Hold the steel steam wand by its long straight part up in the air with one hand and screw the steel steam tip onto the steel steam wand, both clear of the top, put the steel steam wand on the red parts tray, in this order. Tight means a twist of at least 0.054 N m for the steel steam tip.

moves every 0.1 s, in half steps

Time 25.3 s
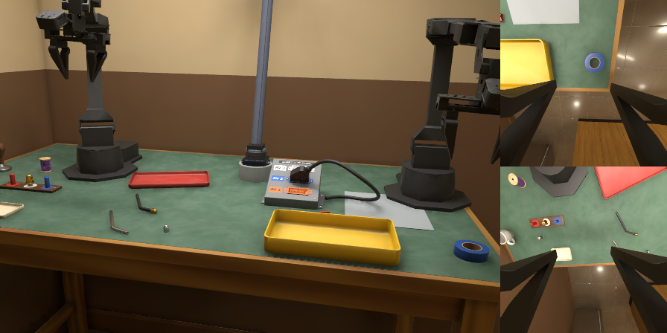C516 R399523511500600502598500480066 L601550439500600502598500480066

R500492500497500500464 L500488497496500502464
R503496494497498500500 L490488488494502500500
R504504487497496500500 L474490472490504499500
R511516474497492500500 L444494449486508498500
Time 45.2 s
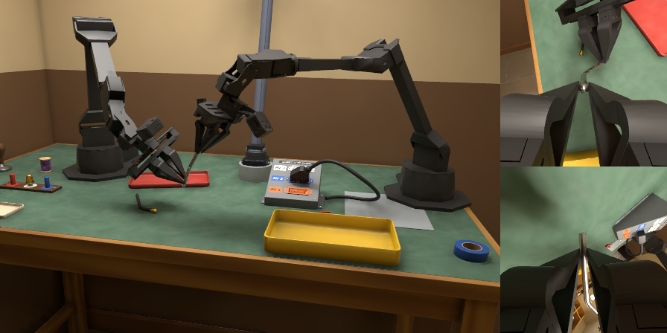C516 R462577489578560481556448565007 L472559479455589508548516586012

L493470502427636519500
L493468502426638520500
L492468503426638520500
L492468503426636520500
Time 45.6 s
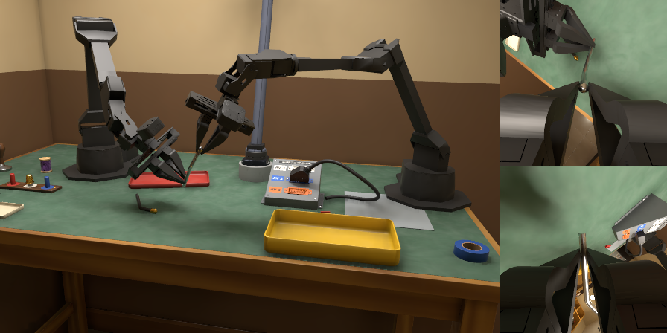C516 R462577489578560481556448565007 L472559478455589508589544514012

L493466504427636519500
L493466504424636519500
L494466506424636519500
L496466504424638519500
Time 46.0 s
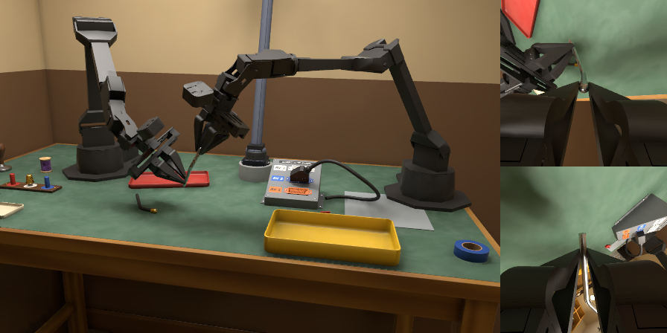C516 R462577490578560481556448565007 L472558479454588508563539432012

L496466504424636519500
L496468504427636519500
L499468504427636519500
L499468504427636519500
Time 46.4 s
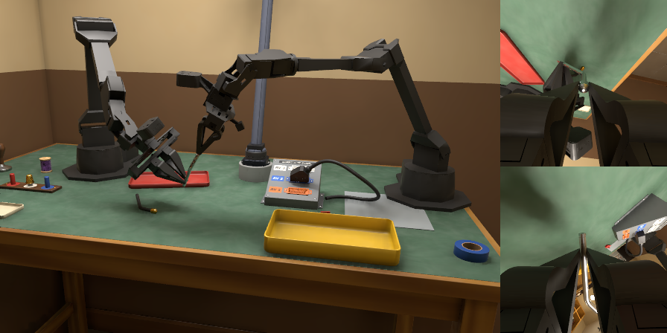C516 R462577489578560481556448565007 L471558479453588508489504401012

L500468503425636517500
L499468501425636517500
L500468500424636519500
L499468499426636520500
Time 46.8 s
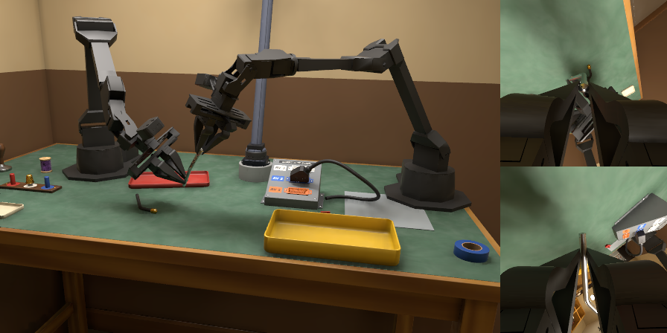C516 R462577489578560481556448565007 L472558480454588509424467444012

L499468499426636520500
L499468499427636519500
L500470497427636519500
L498470496427634519500
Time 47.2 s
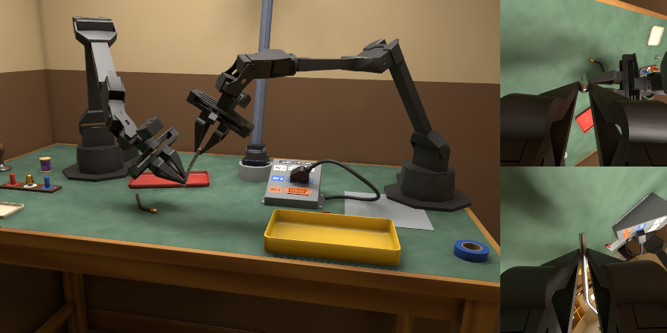C516 R462577489578560481556448565007 L472559480455589510416454530012

L497468497430628519511
L496468496448592517500
hold
hold
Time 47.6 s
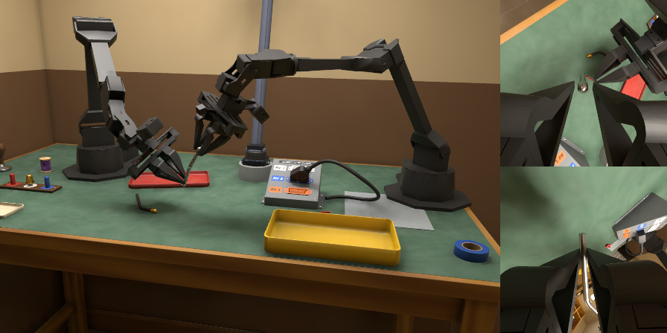C516 R462577489578560481556448565007 L472559480455589509445464576023

L496468499499498507500
L496468499520458502500
L496468499542414499500
L496468499559382496500
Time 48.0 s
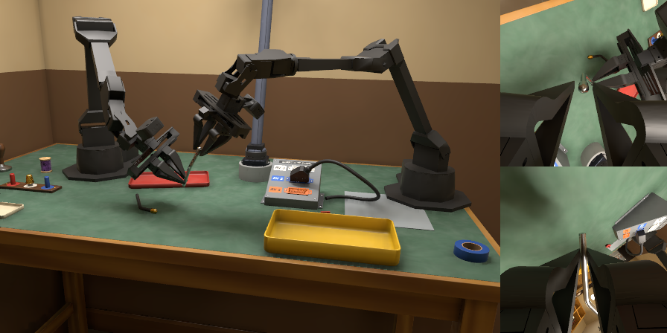C516 R462577489578560481556448565007 L472559480455589509426457552023

L494466500568368495500
L494466500571364495500
L494466500571364495500
L496466499571364495500
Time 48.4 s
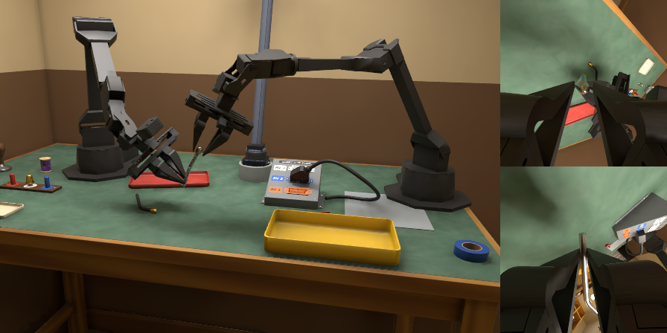C516 R462577489578560481556448565007 L472558480454588509415459467023

L496468499572364494500
L497468497572364494500
L497468497572364494500
L497468497569364494500
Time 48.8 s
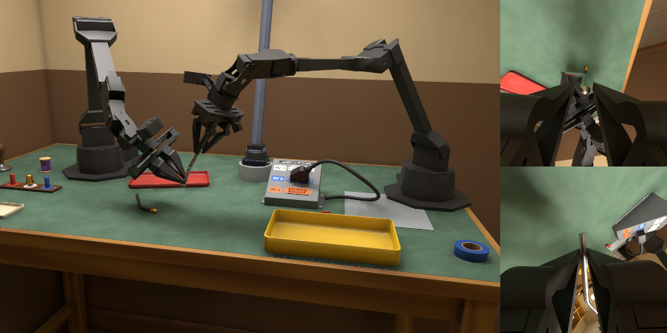C516 R462577489578560481556448565007 L471558480454588509467492406023

L498468496569364494500
L498470496569364494500
L498470496569364494500
L500470497571364495500
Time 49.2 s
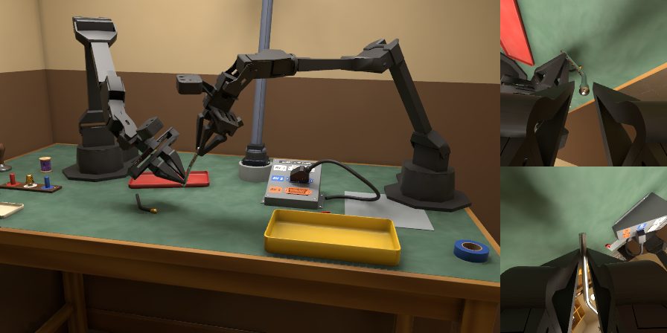C516 R462577489578560481556448565007 L471558479454588508545531416023

L500470497569364494500
L501470499569364494500
L501470499571364493500
L501468499571364493500
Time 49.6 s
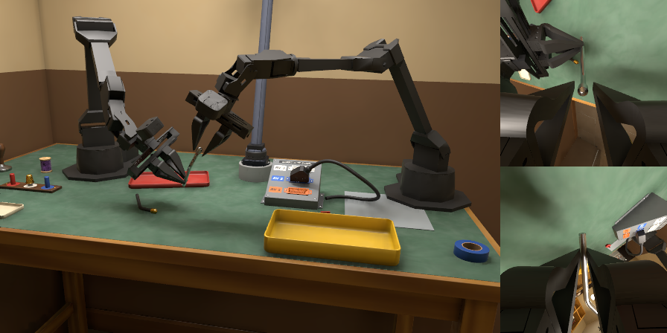C516 R462577489578560481556448565007 L472559479454589507588546490023

L501468499569366494500
L499468499569364494500
L499468499569364494500
L497468500571364495500
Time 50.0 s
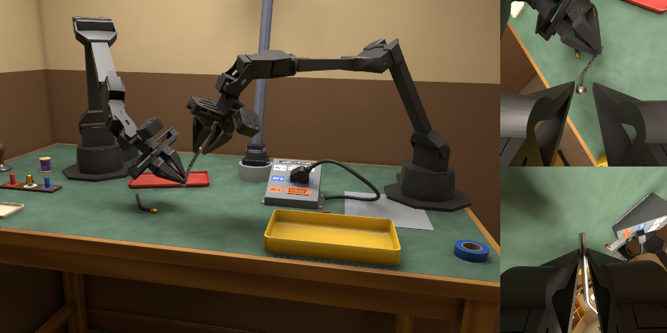C516 R462577489578560481556448565007 L472559479456589508565526571023

L497468500565372495500
L497468500547408500500
L499468499526450502500
hold
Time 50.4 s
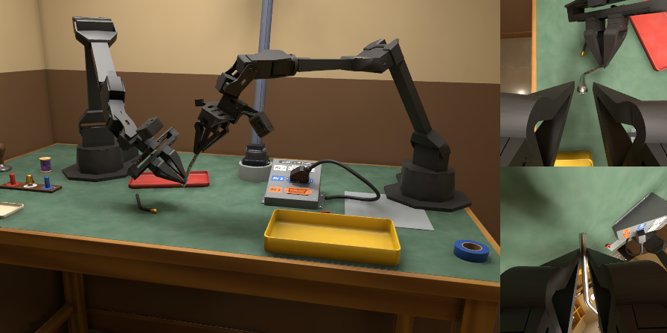C516 R462577489578560481556448565007 L472559479455589508524503597023

L499468499
L498468496499496507500
hold
hold
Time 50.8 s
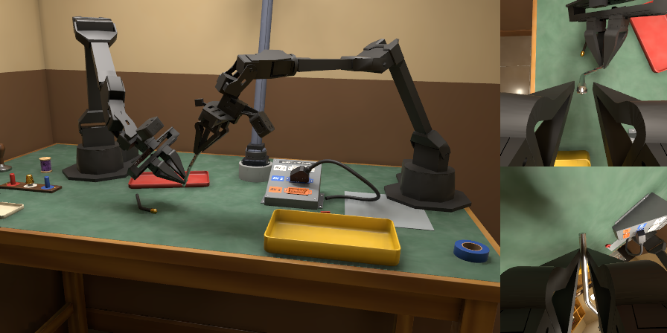C516 R462577489578560481556448565007 L472559479455589509522502597023

L503460491
L508454488496498507500
L510452487
L507452487496498510487
L505452489496498510500
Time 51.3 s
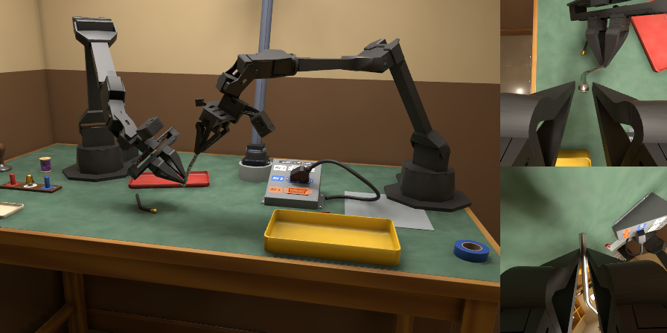C516 R462577489578560481556448565007 L473559479455589508522502598017

L504454493
hold
L504454493493506510500
L501454493475540512497
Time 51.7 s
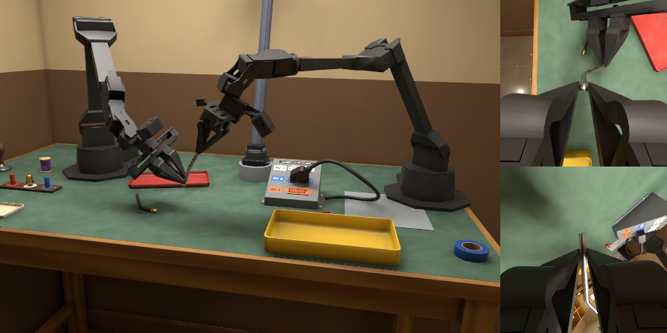C516 R462577489578560481556448565007 L473559479455589508524504597012

L501454493452580515500
L501454493437610517500
L501454493430622519500
L500454494428626520500
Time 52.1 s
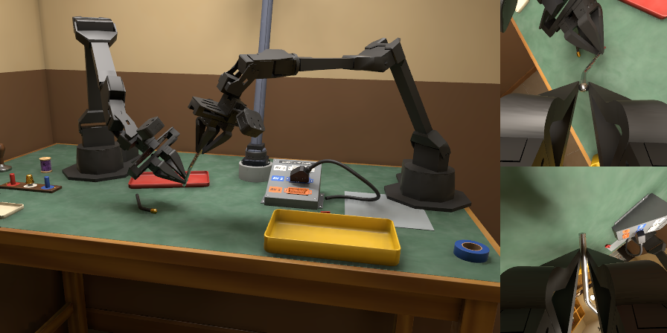C516 R462577489578560481556448565007 L473559478455589508573532560012

L497456494427626519500
L498456496427626519500
L497458497428626517500
L499458499428626517500
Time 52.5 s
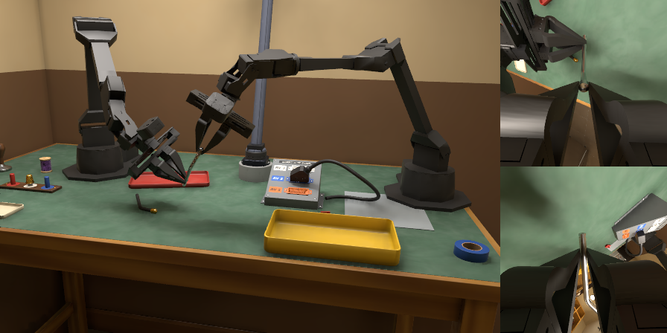C516 R462577489578560481556448565007 L472558478454588507586547481012

L497458500428628517500
L496458502427628519500
L496458502428628520500
L496458502428628520500
